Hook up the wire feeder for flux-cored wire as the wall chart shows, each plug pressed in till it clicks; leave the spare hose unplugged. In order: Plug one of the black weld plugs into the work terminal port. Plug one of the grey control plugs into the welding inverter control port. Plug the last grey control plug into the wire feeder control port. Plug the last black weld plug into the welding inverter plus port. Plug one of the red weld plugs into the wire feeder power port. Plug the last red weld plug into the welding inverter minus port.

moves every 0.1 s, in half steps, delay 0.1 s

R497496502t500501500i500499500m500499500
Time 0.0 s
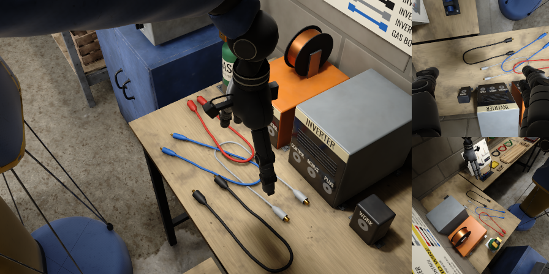C548 R515656381500600500467500595152t500408677i515590678m485590678e432529316

Rt500509500i500491500m500491500
R497494502t500512500i500488500m500488500e507516489
Rt500511500i500489500m500489500e510520485
Rt500509499i500490499m500490499
Rt500507500i500489500m500489500
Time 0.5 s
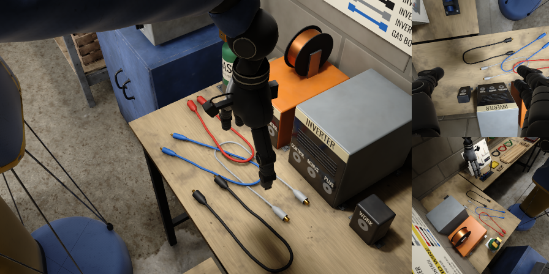C548 R515656381500600501467500594136t500420677i515578679m485578679e433531315

Rt500506500i500489500m500489500
Rt500506500i500489500m500489500
R497496502t500507500i500489500m500489500
R497494502t500507500i500489500m500489500
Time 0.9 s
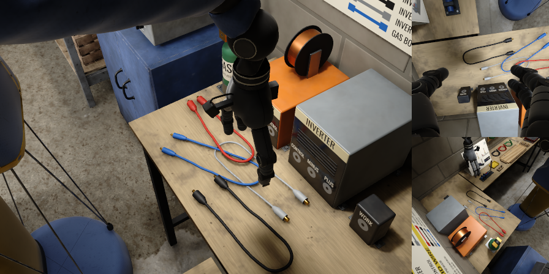C548 R515656381500600500467500594116t500428677i515566678m485566678e433531315

R495492503t500508500i500489500m500489500
Rt500508500i500489500m500489500
Rt500509500i500488500m500488500
Rt500509500i500488500m500488500
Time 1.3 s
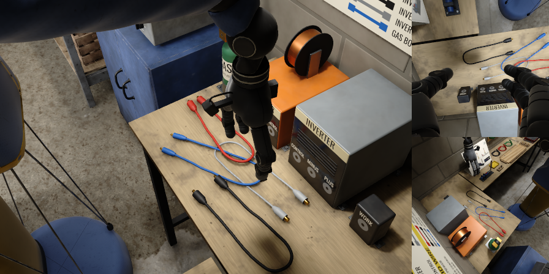C548 R515655381500600501467500595093t500437677i515553678m485553678e433531315

Rt500509500i500488500m500488500
Rt500509500i500488500m500488500
Rt500511500i500488500m500488500
Rt500511500i500494500m500494500
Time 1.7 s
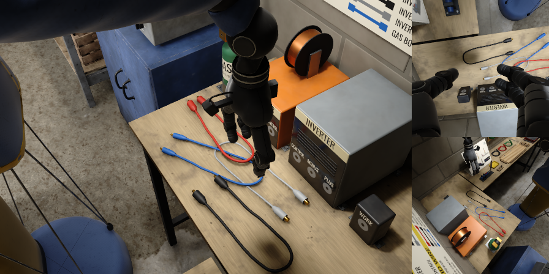C548 R515655381500600501467500594069t500448677i515539678m485539678e433531315

R496496500t500512500i500494500m500494500
R495496496t500512500i500496500m500496500 B500500501
R494498494t500512500 B500501502
R493498492500502500500t500507498i500493498m500493498 B500501503
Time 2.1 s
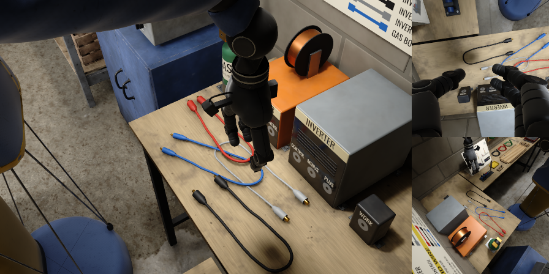C548 R515655381500600501467500594047t500461677i515531678m485531678e432531314

R494496490t500504500i500499500m500499500 B500501504
R494496485500502500500t500502500 B500501506
R492498482500502500500 B500501506
R491498480499504498500 B500502507
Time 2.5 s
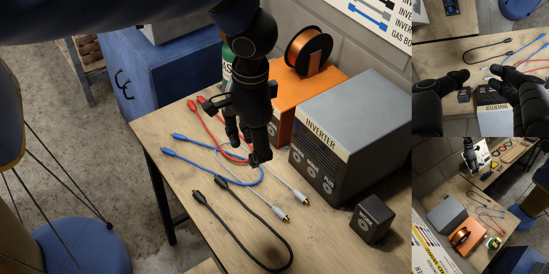C548 R515655381500600501467499594036t500469677i515528678m485528678e432532314

R490496476 B500502508
R489496474498504501500 B500502509
R490496471498504501500 B500502510
R489496469500504500500 B500503511
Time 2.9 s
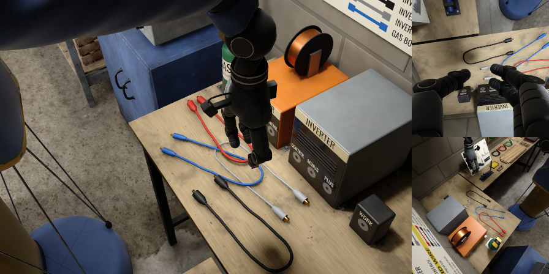C548 R514656380500600500468500595036t500470677i515528678m485528678e432533314

R487496466500504500500 B500503512
R487498461500506500500 B500503513
R488496459499506498500 B500503514
R487498457497506499500 B500503514
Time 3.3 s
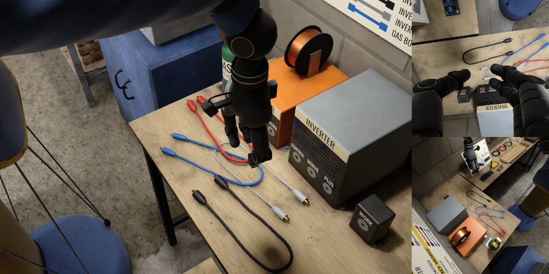C548 R515655381500600501468499595036t500470677i515528678m485528678e432536312

R487496457498506501500 B500504515
R485496453500506500500 B500504516
R484496452500506500500 B500504516
R484496449498506501500 B500504517
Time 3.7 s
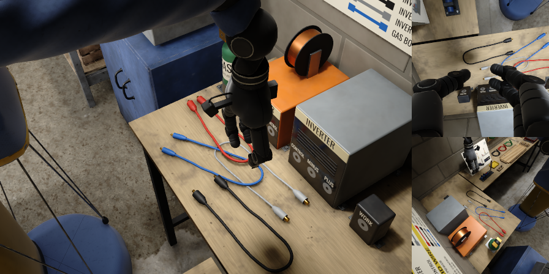C548 R515655381501600501467499594036t500470677i515528678m485528678e432539311

R483498447498508501500 B500504518
R483496447497508499500 B500504518
R482496446499508498500 B500504518
R482496446500508500500 B500505518
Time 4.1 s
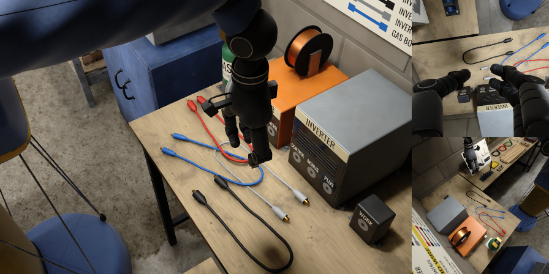C548 R515655381500600501468499595036t500470677i515528678m485528678e432541311

R482498441498508501500 B500505519
R482498441498508501500 B500505520
R483496443498506501500 B500504520
R482496441498508501500 B500505520
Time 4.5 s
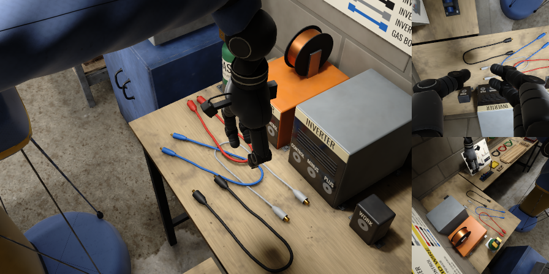C548 R515655381500600501468499595036t500470677i515528678m485528678e431546311

R480496438497508499500 B500505520
R480496438497508499500 B500505521
R481496439498508501500 B500505521
R482498441498508501500 B500505520
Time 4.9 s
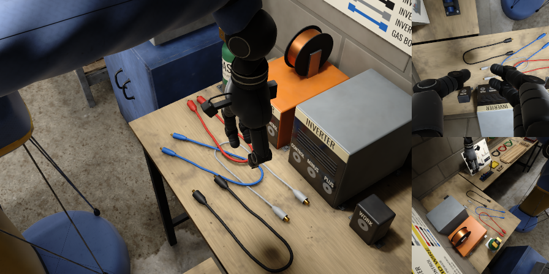C548 R515655381500600501467499595036t500470677i515528678m485528678e430547313

R481498439499508498500 B500504520
R480496438499508498500 B500504520
R481496439498508501500 B500505520
R482496441498508501500 B500505520
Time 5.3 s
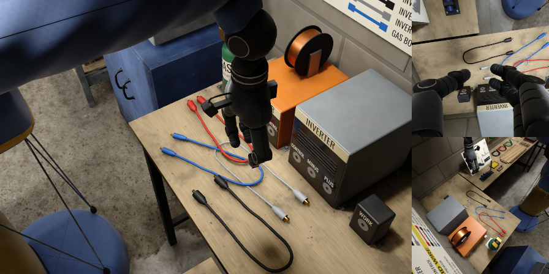C548 R515655380501600501467499594036t500470677i515528678m485528678e428548315

R483496443498508501500 B500505519
R482496441500508500500 B500505520
R481496444500508500500 B500504519
R483496443499508498500 B500504518
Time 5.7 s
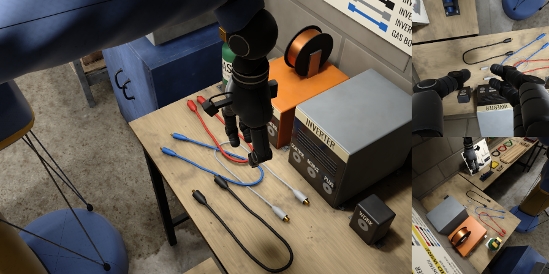C548 R515655381500600501467499595036t500470677i515528678m485528678e425548319

R485496446497506499500 B500504518
R483498447498506501500 B500504518
R485496451500508500500 B500504516
R485496451500508500500 B500504516
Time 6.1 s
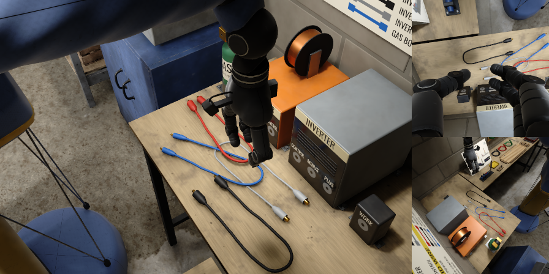C548 R515656381500600501467499595036t500470677i515528678m485528678e423547322

R485496453 B500504516
R486496455497506499500 B500504515
R485496458499506498500 B500503514
R486498460500506500500 B500503513
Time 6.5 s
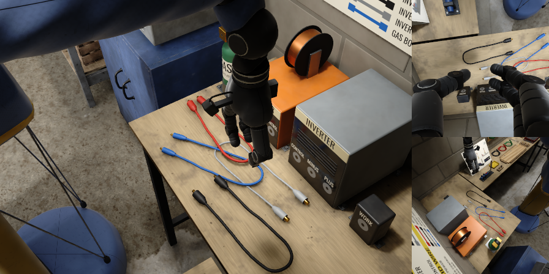C548 R515655381500600500468500595036t500470677i515528678m485528678e421546325

R489498460 B500503513
R489498465498504501500 B500503512
R489496469500504500500 B500503511
R490496471500504500500 B500503510
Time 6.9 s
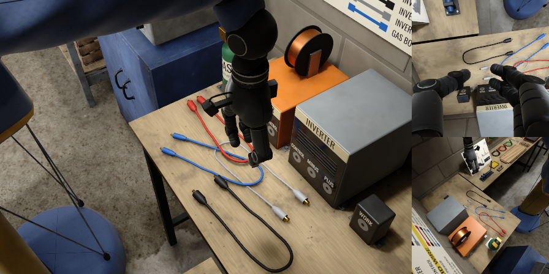C548 R515656381500600501467499594036t500470677i515528678m485528678e420545328

R491496473499504498500 B500502509
R493496476499504498500 B500502508
R492498479500504500500 B500502507
R493498483 B500501506
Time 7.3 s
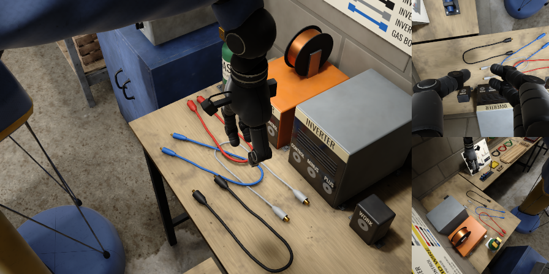C548 R515655381501600501467499594036t500470677i515528678m485528678e418545329

R495496487 B500501505
R496496489500502500500 B500501504
R495498491 B500501503
B500500502
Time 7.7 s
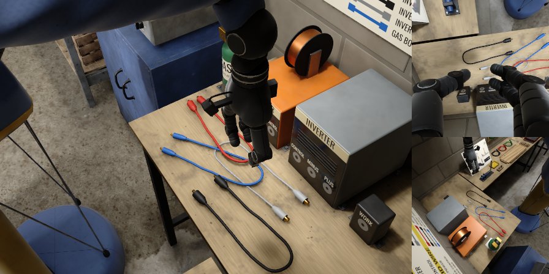C548 R515655381500600501467499594036t500470677i515528678m485528678e418545330

R497498499
hold
hold
hold
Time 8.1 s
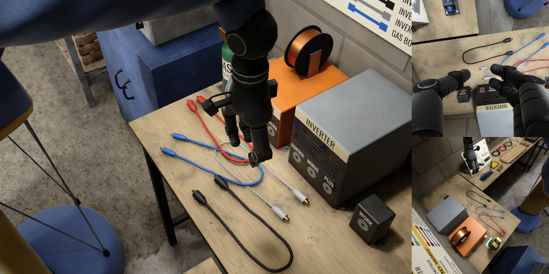C548 R515656381500600501467499594036t500470677i515528678m485528678e418545330

R491512508500490500500
R483530515502476499500
R474552527502460496500
R465568534504446495500
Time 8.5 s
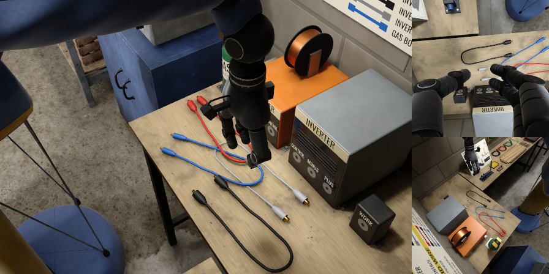C548 R513660383501600502456499590036t500470677i515528678m485528678e418547329

R459580538505436497500
R459584540505434497500
R460584542507434496500
R460584542508432498500
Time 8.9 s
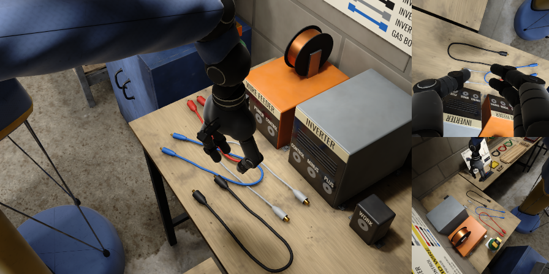C548 R506676390501600505424498565036t500470677i515528678m485528678e420551327

R459586540507432500500
R459586540507434500500
R459584540507434500500
R459586540507434500500e554542506
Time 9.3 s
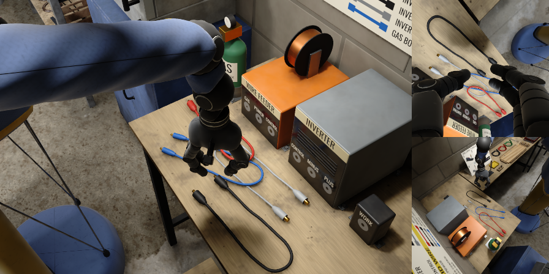C548 R496698400498599510401496513036t500470677i515528678m485528678e429559326

R459586540505434501500e561546509
R462584538505434501500
R468584532505436501500
R477578525505444504500
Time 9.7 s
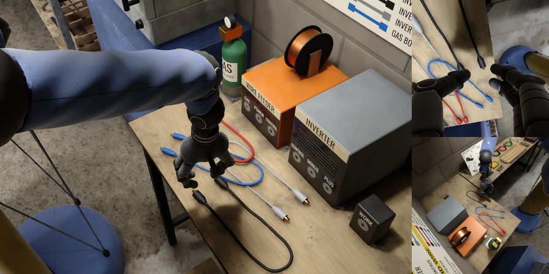C548 R489715407492599511405495470036t500470677i515528678m485528678e439566328

R486562515504456502500
R492544507503470501500
R496520500500486500500
R496504500500494500500
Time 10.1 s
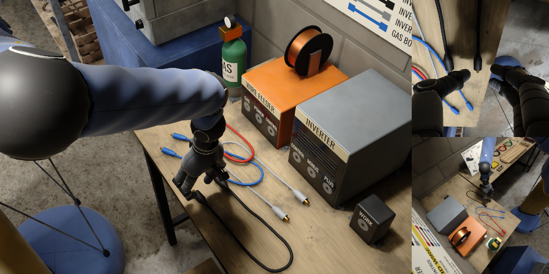C548 R486729411486598510420495440036t500470677i515528678m485528678e450573333

hold
hold
hold
hold
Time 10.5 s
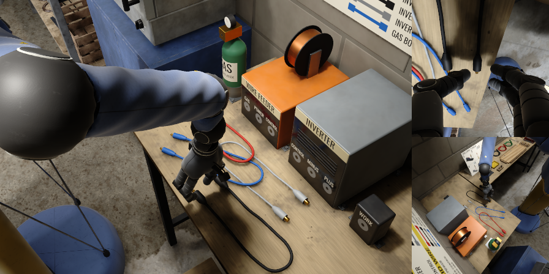C548 R486730411485598510422495437036t500470677i515528678m485528678e451574333

R500498500
hold
R498498501
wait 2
R498514501t500503499i500498499m500498499
R499530503500502500500t500506499i500496499m500496499
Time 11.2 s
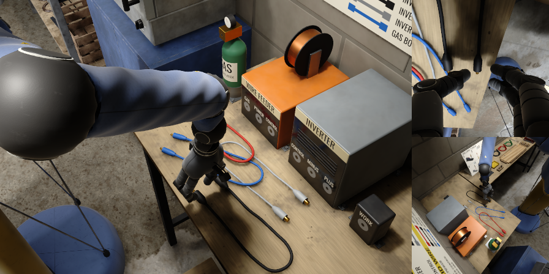C548 R486730411485598510422495438036t500470677i515528678m485528678e452575334

R501546502t500502500i500498500m500498500
R501552502t500504499i500496499m500496499e529540506
R499548503t500498501i500501501m500501501
R498540501
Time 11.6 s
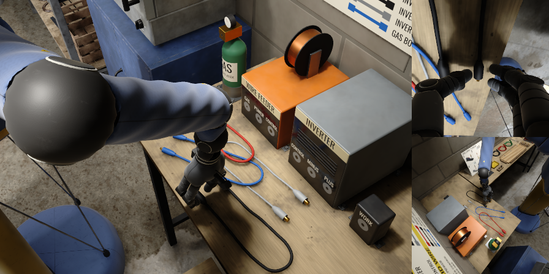C548 R486740411485598510422494438029t500474676i515525678m485525678e456580335

R497528499
R496516500t500499500i500501500m500501500
R496510500
hold
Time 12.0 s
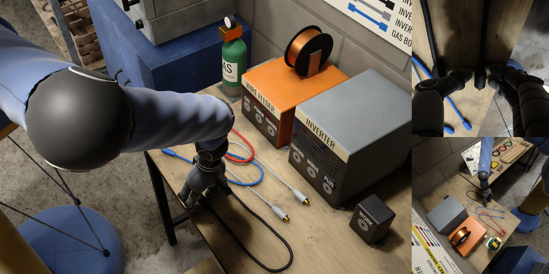C548 R487746411486598510422495438031t500473676i515526678m485526678e459583336

Rt500498501
hold
Rt500502501i500497501m500496500
R497506499t500503501i500496501m500495500
R497504499m500495500
R496504500t500504500i500495500m500495500
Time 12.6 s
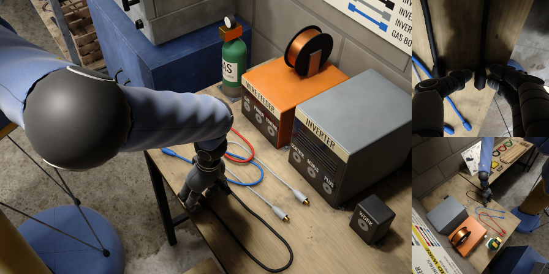C548 R487746411486599510421495438028t500474677i515526678m485523678e459583336

Rt500505500i500494500m500495500
Rt500505500i500493500m500495500
Rt500505500m500495500
Rt500500499i500493500m500500499
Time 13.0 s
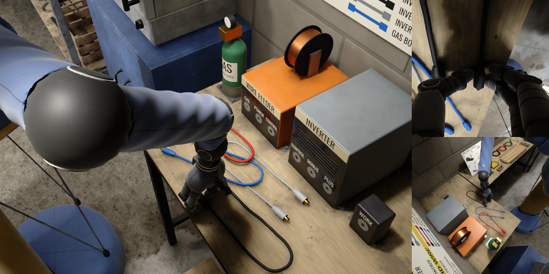C548 R487746411486599510421495438023t500476677i515524679m485519678e459583336

Ri500493499m500500499
Ri500493499
Ri500493499
R499504503t500499500
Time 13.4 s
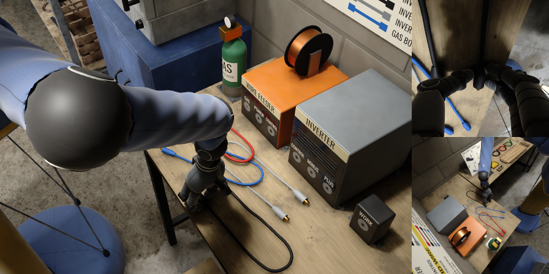C548 R486746411485598509421494438022t500476676i515520678m485519678e459584336

hold
Ri500495500
Ri500495500
Ri500495500
Rt500499501i500494500
hold
